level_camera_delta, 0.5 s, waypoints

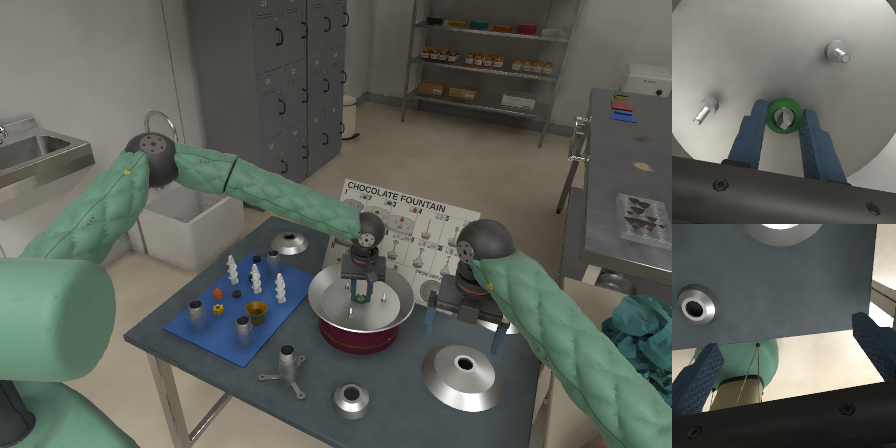R 252 612 578, 0 100 0, 93 0 -36, 110. L 88 782 877, 0 100 0, -100 0 8, 28. Base. Camera 885, 2 54 84, 100 -3 0

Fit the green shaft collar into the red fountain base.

R500500500 L500505500500500500517 B500500500
